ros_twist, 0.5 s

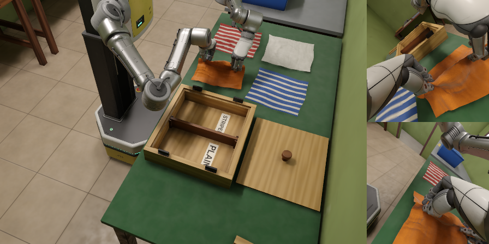R 446 15 67, 0 2 -100, 6 100 2, 0, tips 17 43 134, 25 57 136, 6 56 135, -11 52 132. L 604 4 67, 0 -1 -100, 6 100 -1, 0, tips 17 -40 135, 25 -53 135, 6 -54 136, -11 -52 131. Base. Camera 797 -1169 1064, -23 59 -77, 93 38 1

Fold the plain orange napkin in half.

right_twist: {linear: {x: -0.003, y: 0.030, z: 0.045}, angular: {x: 0.00, y: 0.00, z: 0.00}}
right_gripper: {position: 0.000}
right_thumb: {thumb_x: 0.000, thumb_y: 0.000, thumb_z: 0.000}
right_index: {index_x: 0.000, index_y: 0.000, index_z: 0.000}
right_middle: {middle_x: 0.000, middle_y: 0.000, middle_z: 0.000}
right_ring: {ring_x: 0.000, ring_y: 0.000, ring_z: 0.000}
left_twist: {linear: {x: 0.001, y: 0.031, z: 0.046}, angular: {x: 0.00, y: 0.00, z: 0.00}}
left_gripper: {position: 0.000}
left_thumb: {thumb_x: 0.000, thumb_y: 0.000, thumb_z: 0.000}
left_index: {index_x: 0.000, index_y: 0.000, index_z: 0.000}
left_middle: {middle_x: 0.000, middle_y: 0.000, middle_z: 0.000}
left_ring: {ring_x: 0.000, ring_y: 0.000, ring_z: 0.000}
cmd_vel: {linear: {x: 0.000, y: 0.000}, angular: {z: 0.000}}
